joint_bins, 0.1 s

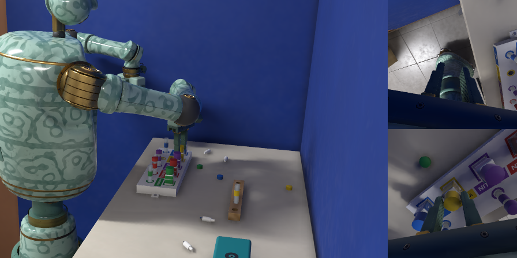R joints 79 6 -85 75 107 -107 164, 488 10 79, 0 0 -100, -88 -47 0, 30. L joints 97 60 -94 121 123 -107 -65, 399 262 176, 0 1 -100, 35 -94 -1, 28. Torso joints 373. Base. Camera -371 -1536 731, 48 82 -31, 87 -49 5

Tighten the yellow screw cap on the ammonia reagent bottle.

128 128 128 128 128 128 128 87 128 128 128 128 128 128 128 64 128 128 128 128
